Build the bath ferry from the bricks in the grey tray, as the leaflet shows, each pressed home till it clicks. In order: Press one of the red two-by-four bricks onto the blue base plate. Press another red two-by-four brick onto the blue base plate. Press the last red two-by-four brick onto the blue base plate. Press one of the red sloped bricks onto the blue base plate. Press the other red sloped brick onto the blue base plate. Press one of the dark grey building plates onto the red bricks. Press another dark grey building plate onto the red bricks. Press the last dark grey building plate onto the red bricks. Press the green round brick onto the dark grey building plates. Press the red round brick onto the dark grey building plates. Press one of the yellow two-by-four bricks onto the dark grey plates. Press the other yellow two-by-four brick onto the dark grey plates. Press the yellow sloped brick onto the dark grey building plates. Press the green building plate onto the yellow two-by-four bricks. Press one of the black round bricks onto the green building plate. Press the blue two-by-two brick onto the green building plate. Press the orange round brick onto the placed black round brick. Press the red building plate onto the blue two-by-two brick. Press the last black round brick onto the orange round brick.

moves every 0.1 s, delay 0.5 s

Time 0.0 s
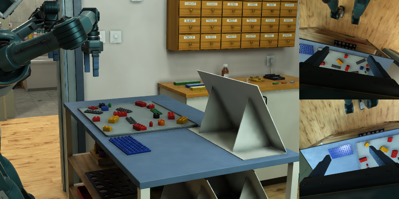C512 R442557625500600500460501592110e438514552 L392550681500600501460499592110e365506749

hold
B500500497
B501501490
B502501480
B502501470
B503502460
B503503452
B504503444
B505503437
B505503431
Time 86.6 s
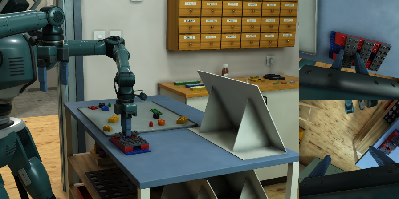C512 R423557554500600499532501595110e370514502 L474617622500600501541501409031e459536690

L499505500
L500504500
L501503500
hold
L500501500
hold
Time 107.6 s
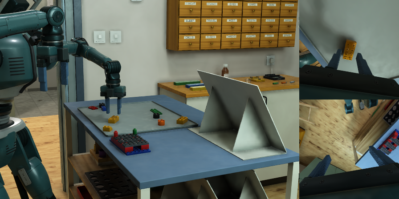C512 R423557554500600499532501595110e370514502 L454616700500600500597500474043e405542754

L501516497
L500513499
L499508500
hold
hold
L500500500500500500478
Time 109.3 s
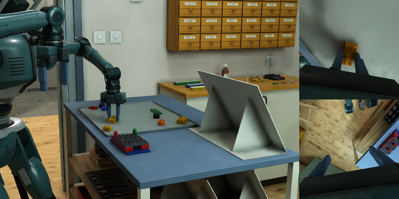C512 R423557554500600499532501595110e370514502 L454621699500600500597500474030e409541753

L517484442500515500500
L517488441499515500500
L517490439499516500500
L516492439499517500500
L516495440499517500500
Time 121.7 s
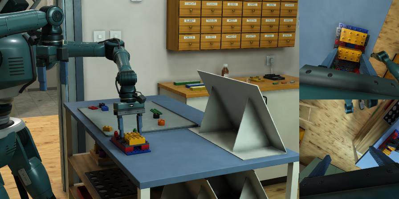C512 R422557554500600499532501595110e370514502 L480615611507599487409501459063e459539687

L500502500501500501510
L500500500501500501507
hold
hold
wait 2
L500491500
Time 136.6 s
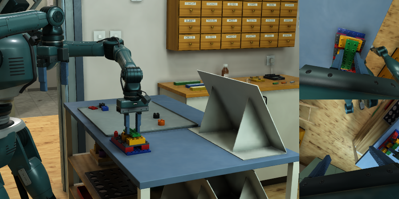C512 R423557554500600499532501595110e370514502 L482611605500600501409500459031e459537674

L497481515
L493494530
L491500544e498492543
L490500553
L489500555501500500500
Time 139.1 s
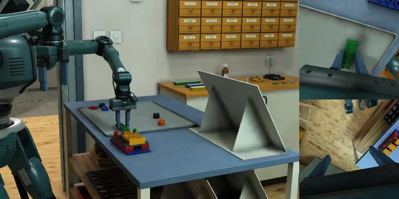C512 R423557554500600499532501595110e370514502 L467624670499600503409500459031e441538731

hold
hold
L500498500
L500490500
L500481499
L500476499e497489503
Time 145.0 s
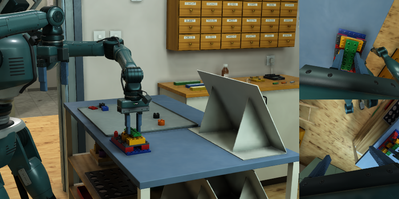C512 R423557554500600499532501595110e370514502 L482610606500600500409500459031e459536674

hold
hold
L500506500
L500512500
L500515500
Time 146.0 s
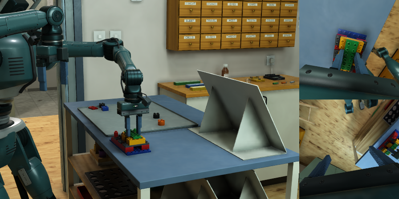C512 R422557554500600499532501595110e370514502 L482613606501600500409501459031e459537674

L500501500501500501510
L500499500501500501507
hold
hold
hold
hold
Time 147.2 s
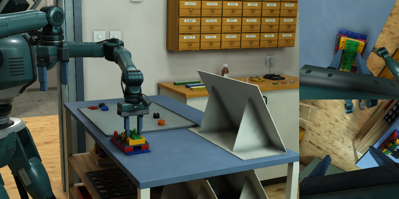C512 R423557554500600499532501595110e370514502 L482613606500600501409500459038e459537674

L514497565500497500500e490494551
L515499565500497500500
L514501564501497500500
L514502565501496500500
L514503565500496500500
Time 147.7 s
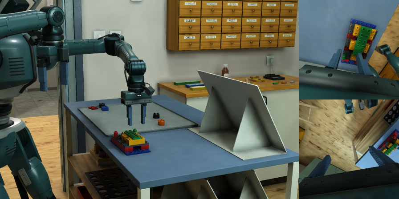C512 R423557554500600499532501595110e370514502 L486604625501600500410501456044e458532695

L514504565500496500500
L514505566501496501500
L513506565501497501500e481502525
L513508564501497500500
L514509564501497499500
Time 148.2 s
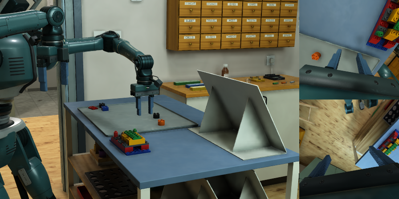C512 R423557554500600499532501595110e370514502 L493604660501600500413501451044e448533720

L512513560500497500500
L511516554500497500500
L508515541
L505511524
L503506511
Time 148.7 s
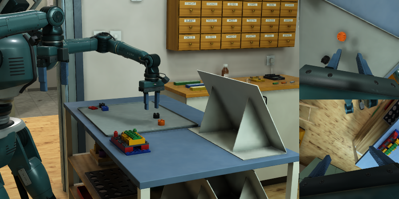C512 R423557554500600499532501595110e370514502 L501608696500600501416500445044e438535734

hold
hold
hold
hold
L501509500500499500500
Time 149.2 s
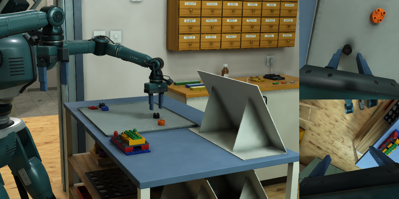C512 R423557554500600499532501595110e370514502 L505615718500600501418500443044e436538736

L501518500499499500500
L500520500
L500516500
L500509500
hold
hold
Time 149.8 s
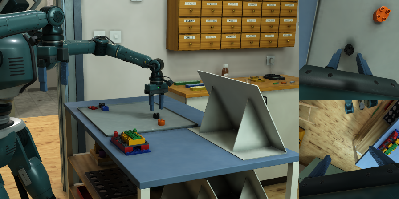C512 R423557554500600499532501595110e370514502 L505617718500600501419500442044e437540735

L500500500500500500478
hold
hold
hold
hold
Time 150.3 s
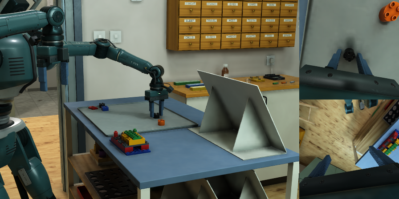C512 R423557554500600499532501595110e370514502 L505623718500600500419500442044e437541734

hold
L499492497
L499484493e498490503
L497481480500498500500
L494483465500497500500
L491484452500497500500
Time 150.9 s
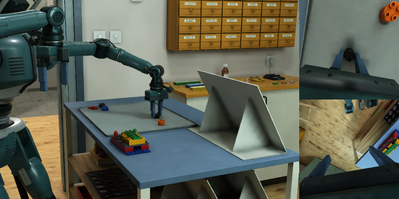C512 R423557554500600499532501595110e370514502 L505623718500600500419500442031e437541734

L490485444500496500500
L490487441500495500500
L490489440500495501500
L489490439500495501500e519493475
L489491440500495500500e519491472
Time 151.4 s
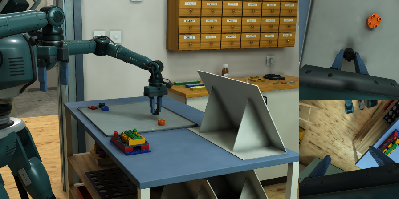C512 R423557554500600499532501595110e370514502 L503615707500600500420500440031e438537734

L489492440499495500500
L489493440499495500500
L489494439500494500500
L489494439500494500500
L489495439499495500500
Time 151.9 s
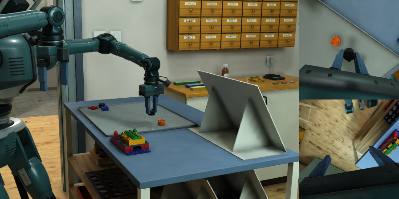C512 R423557554500600499532501595110e370514502 L497608671500600501427501432031e447533722

L489496440499495500500e512496454
L489497440500495500500
L489498439500495500500
L489503443499496500500
L490506448499497500500
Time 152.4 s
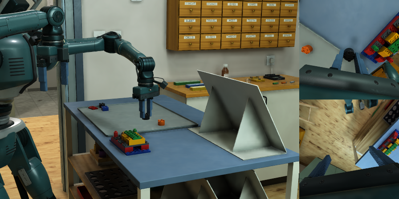C512 R423557554500600499532501595110e370514502 L492605641500600501434501425031e457532701

L493507463
L496506477500499500500
L499504490
hold
L500500500
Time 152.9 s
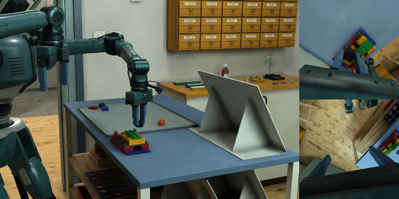C512 R423557554500600499532501595110e370514502 L486605606500600500441500419031e459533674

hold
L500500500
L499502500
L499505500500501500500
L499505500
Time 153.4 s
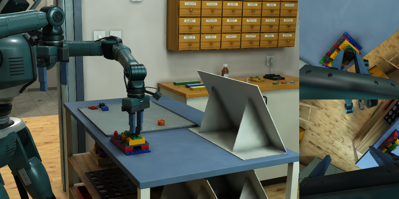C512 R423557554500600499532501595110e370514502 L485607600500600500442500419031e459535668

L500503500
L500502500
hold
hold
L500501500500502500500
L500501500500504500500
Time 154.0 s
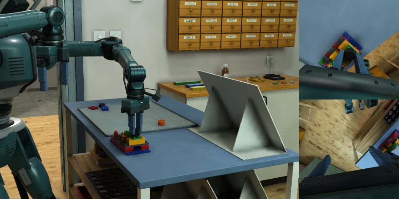C512 R423557554500600499532501595110e370514502 L485609600500600500441500419031e459536667

hold
L500500501
hold
hold
L500500500
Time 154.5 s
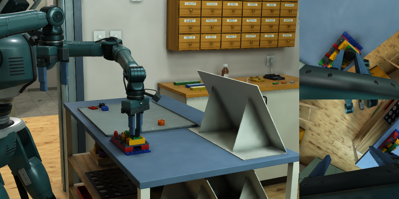C512 R423557554500600499532501595110e370514502 L485609600500600500439500421030e459536667

hold
L500501500
L500505500
L500509500
L500512500
L500513500
L500512500
hold
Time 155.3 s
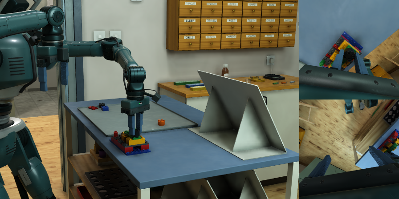C512 R423557554500600499532501595110e370514502 L485609600500600500438500422030e459536668

hold
L500506500
L500501500500500500510
L500500500500500500507
hold
hold
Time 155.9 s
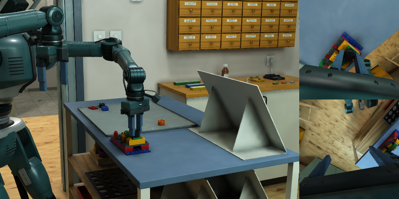C512 R423557554500600499532501595110e370514502 L485610600501600500438501422030e459537667

hold
hold
L500490501
L499480504500501500506
L497479516
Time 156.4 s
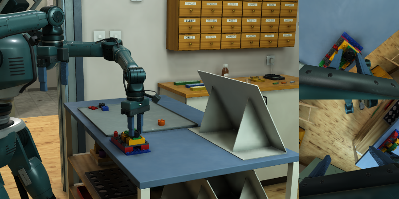C512 R423557554500600499532501595110e370514502 L485610600501600500438501422037e459536668

L494484530500502500500
L492487546500504500500
L490491557500505501500e496487558
L488495563500505501500
L487498563501506500500
L487500563501506500500
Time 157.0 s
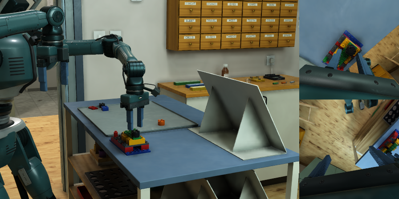C512 R423557554500600499532501595110e370514502 L483602607501600500437501423043e459531676

L486502564501506500500
L486503564501507500500
L485503565501507501500
L485504563500507501500
L484504564500507500500
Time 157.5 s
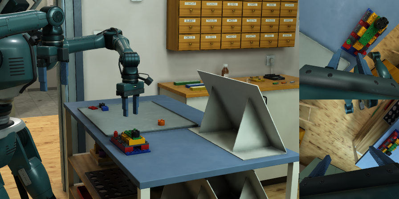C512 R423557554500600499532501595110e370514502 L477599636501600500430500429043e453528709

L483505564501507500500
L483505564501507501500
L482506563501507501500
L481507563501506500500
L480507563501506500500e438520519
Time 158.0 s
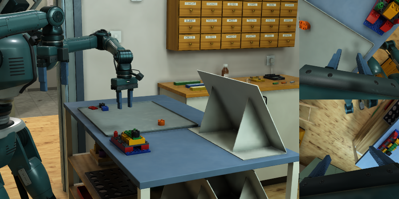C512 R423557554500600499532501595110e370514502 L467600674501600499420500439043e432533739

L480507561501507501500e443519512
L479508560501506501500e446517506
L478509561501506500500e447513502
L477510560500506500500e452511498
L476512559500506501500e459507496
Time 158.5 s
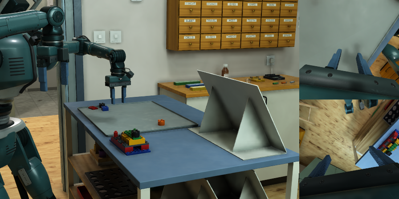C512 R423557554500600499532501595110e370514502 L458603705501600499414500449043e399543756

L477516555501505500500e466503495
L478520548501504500500e473502495
L484518535501503500500e483503496
L491513521
L496507510
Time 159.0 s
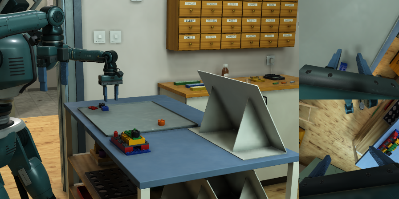C512 R423557554500600499532501595110e370514502 L445609740500600499408500460043e372550756

hold
hold
hold
L502507496
L503513493
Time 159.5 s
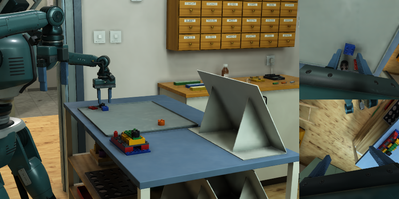C512 R423557554500600499532501595110e370514502 L437617756500600500407500464043e363551754

L503514495
L501513498
L500508500
hold
hold
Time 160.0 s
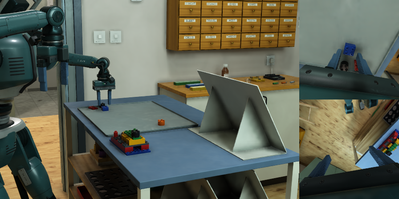C512 R423557554500600499532501595110e370514502 L438620755500600500407500464043e364551755

L500500500500501500478
hold
hold
hold
hold
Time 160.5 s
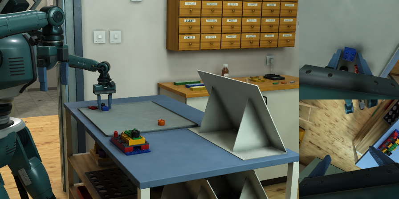C512 R423557554500600499532501595110e370514502 L438623755500600500407500464043e365551755

hold
L500486499e498502499
L501473498
L503466494500499500500
L505465489
L508470483e508498502
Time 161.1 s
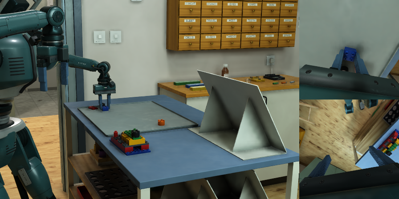C512 R423557554500600499532501595110e370514502 L438623755500600500406500465030e365551755

L511477477e512499503
L515486470e519498504
L519493463e527498504
L523498452499499500500e536495504
L526500444e545490503
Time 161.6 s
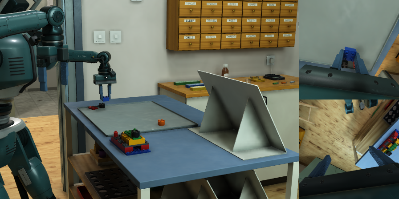C512 R423557554500600499532501595110e370514502 L440607750500600500407500464030e366549755

L526500439e553490499
L525500436
L523500436500499500500
L522500435
L520500434499499500500
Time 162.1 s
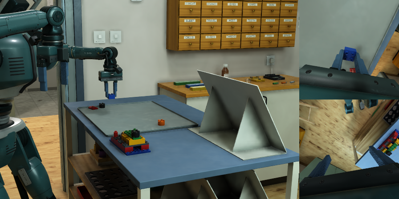C512 R423557554500600499532501595110e370514502 L451603728500600500407500463030e383547757

L519500434499499499500
L517500434499499499500
L515499433e554485455
L514499433e549485450
L513499433499499500500
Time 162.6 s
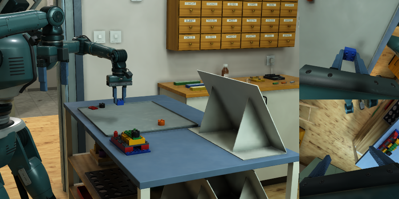C512 R423557554500600499532501595110e370514502 L464603693499600501407500462030e417537750

L512500432
L511500433
L511499433499499499500
L510500434
L510501438e514503440
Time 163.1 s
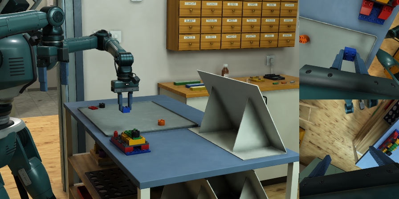C512 R423557554500600499532501595110e370514502 L472602657499600501408500461030e445530724

L510504445499500500500e508503446
L507509464
L504513482
L503509495
hold
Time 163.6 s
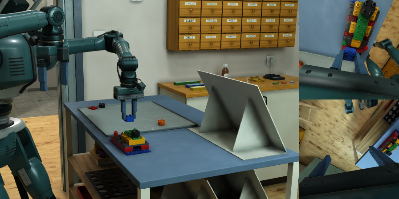C512 R423557554500600499532501595110e370514502 L478603622500600501408500460030e459531691

hold
hold
L499502500500499500500
L498505500
L499506500
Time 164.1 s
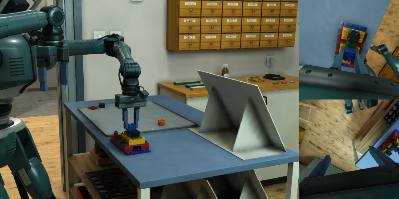C512 R423557554500600499532501595110e370514502 L480607611500600500408500460030e460533681

L500504500
hold
hold
hold
L500505500
L500509500
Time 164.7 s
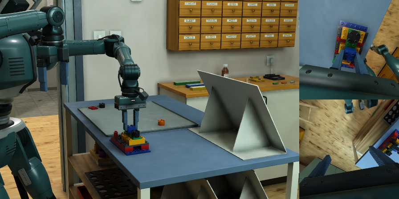C512 R423557554500600499532501595110e370514502 L479609611500600500409500459030e460534681

L500511500
L500513500
L500512500
hold
hold
L500506500
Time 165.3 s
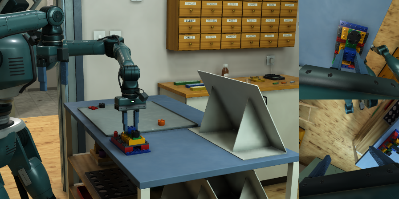C512 R423557554500600499532501595110e370514502 L479610611500600500409500459030e460535680

L500500500500500501510
L500499500500500501507
hold
hold
hold
hold
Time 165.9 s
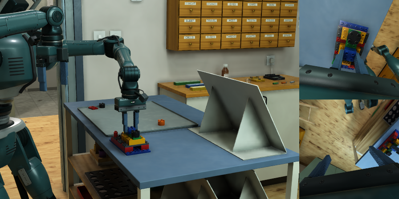C512 R423557554500600499532501595110e370514502 L479610611500600500409500459030e460535680

hold
hold
hold
hold
L500490501
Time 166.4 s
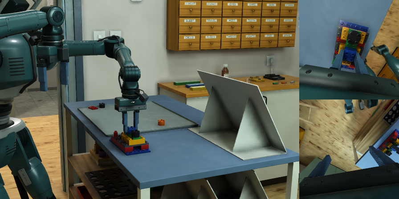C512 R423557554500600499532501595110e370514502 L479610611500600500409500459037e460535680

L501480504500500500506
L507478516
L513483530500499500500
L520488545
L524492555500499500500
L527498560500498500500e490499544
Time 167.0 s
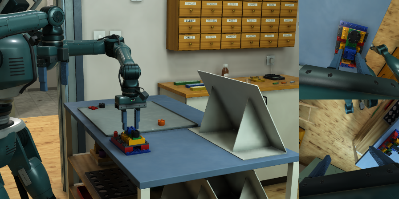C512 R423557554500600499532501595110e370514502 L480605612500600500409500459043e460533682

L526503560500498500500e489501539
L526507560500498500500e488503535
L526511560501498500500
L527514560501497500500
L526518558
